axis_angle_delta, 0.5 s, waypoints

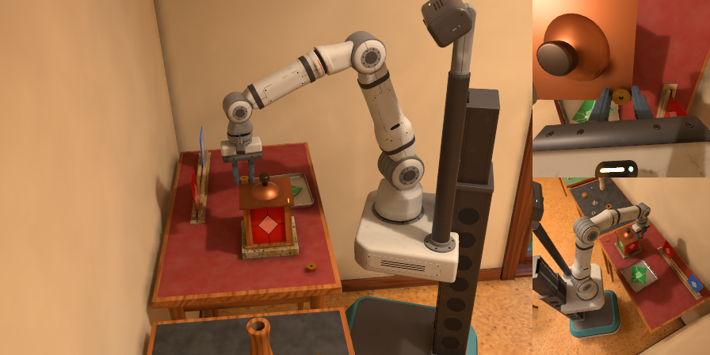R 477 255 183, 0 0 -100, 90 44 0, 31. Base. Camera -48 1533 997, 29 -81 -51, -95 -30 -6

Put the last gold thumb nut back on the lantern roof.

position: 0.0 0.0 1.4; rotation: -0.01 -0.22 0.98 0.5; gripper: 4.2
base: -0.1 0.0 0.0
